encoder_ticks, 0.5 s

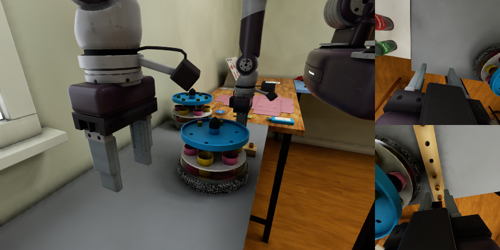R joints -11 19 69 92 8 1 2, 302 -143 94, -1 0 -100, 0 -100 0, 33. L joints 25 33 16 111 0 20 -26, 384 340 211, 0 0 -100, -1 -100 0, 55. Torso joints 862. Base. Camera 209 515 370, 39 -84 -38, -91 -42 -1
1928,2260,2832,3098,2144,2055,2075,33,2333,2422,2230,3309,2049,2278,1754,55,862,0,0,2048

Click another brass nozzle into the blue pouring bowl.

1926,2286,2920,2985,2137,2052,2085,33,2333,2421,2231,3309,2049,2277,1754,55,863,0,0,2048
